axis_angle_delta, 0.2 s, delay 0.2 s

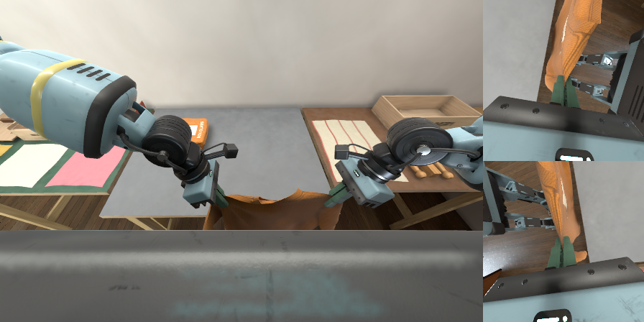R 290 -228 223, -13 37 -92, 99 2 -14, 3. L 289 47 224, -13 -38 -92, -99 -2 15, 3. Base. Head 0 52. Camera 115 0 615, 62 0 -79, 0 -100 0

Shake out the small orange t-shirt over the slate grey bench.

right position: 1.9 0.1 -6.1; gripper: 0.0
left position: 2.0 0.1 -6.2; rotation: -0.04 0.92 -0.39 0.4; gripper: 0.0
base: 0.0 0.0 0.0
head: 0.0 -0.1
